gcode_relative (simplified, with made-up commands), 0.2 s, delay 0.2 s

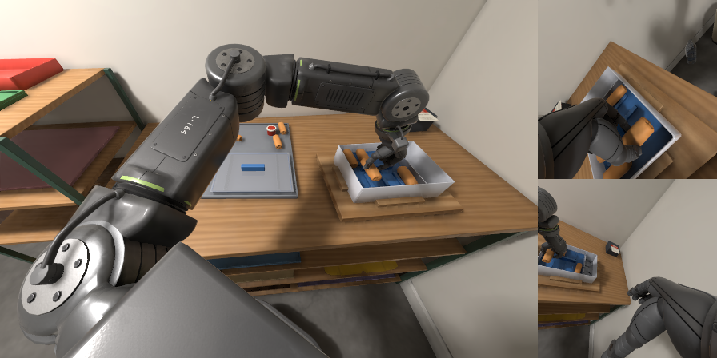R 399 -318 389, 0 0 -100, 100 0 0, 81, tips 13 -10 103, 18 89 104, 3 90 105, -11 90 102, -24 88 86. L 560 -8 127, -6 31 -95, -58 76 29, 14, tips 13 -22 105, 13 -57 105, 6 -38 52, -9 -36 47, -18 -35 43. Base. Head 33 48. Camera 119 40 468, 56 36 -75, 54 -84 0

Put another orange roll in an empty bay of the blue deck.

T2 G91 G1 X0.4 Y0.1 Z-0.2 A0.0 B0.0 C0.0 S0.0
